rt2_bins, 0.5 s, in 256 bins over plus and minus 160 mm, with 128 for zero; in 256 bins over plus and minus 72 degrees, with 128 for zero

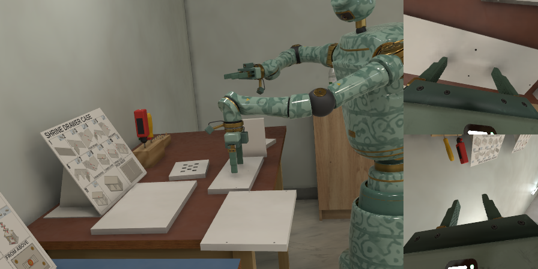R 571 -258 1100, 93 36 0, -36 93 2, 50. L 655 194 841, 0 1 -100, -37 -93 -1, 100. Base. Camera 920 1768 1297, -10 -97 -21, -99 12 -11

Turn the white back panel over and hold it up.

0 128 128 128 128 128 128 139 129 128 125 128 128 128 24 128 128 128
